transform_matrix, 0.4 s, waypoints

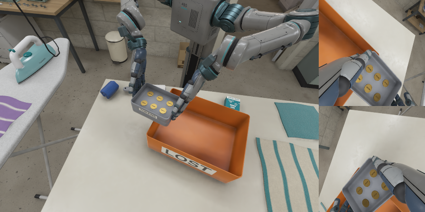R 623 221 244, -5 95 -32, 51 -26 -82, 27, tips 55 104 74, 27 140 92, 4 150 96, -18 142 92, -40 120 81. L 611 265 244, 40 -86 -33, -33 -47 82, 26, tips 55 -104 74, 27 -141 92, 4 -151 96, -17 -142 92, -40 -120 81. Camera 876 474 629, -43 -38 -82, -69 73 2
right matrix: 0.857 0.513 -0.046 0.623 0.204 -0.255 0.945 0.221 0.473 -0.819 -0.323 0.244; gripper: 0.027; thumb: 0.055 0.104 0.074; index: 0.027 0.140 0.092; middle: 0.004 0.150 0.096; ring: -0.018 0.142 0.092; little: -0.040 0.120 0.081
left matrix: 0.855 -0.333 0.397 0.611 0.216 -0.468 -0.857 0.265 0.471 0.819 -0.328 0.244; gripper: 0.026; thumb: 0.055 -0.104 0.074; index: 0.027 -0.141 0.092; middle: 0.004 -0.151 0.096; ring: -0.017 -0.142 0.092; little: -0.040 -0.120 0.081

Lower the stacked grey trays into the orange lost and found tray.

right matrix: 0.859 0.510 -0.040 0.577 0.186 -0.238 0.953 0.306 0.476 -0.827 -0.299 0.240; gripper: 0.012; thumb: 0.056 0.104 0.074; index: 0.026 0.138 0.095; middle: 0.005 0.144 0.103; ring: -0.017 0.137 0.098; little: -0.039 0.119 0.083
left matrix: 0.862 -0.356 0.360 0.568 0.189 -0.434 -0.881 0.336 0.470 0.828 -0.307 0.239; gripper: 0.012; thumb: 0.056 -0.104 0.073; index: 0.026 -0.136 0.097; middle: 0.004 -0.144 0.104; ring: -0.017 -0.139 0.095
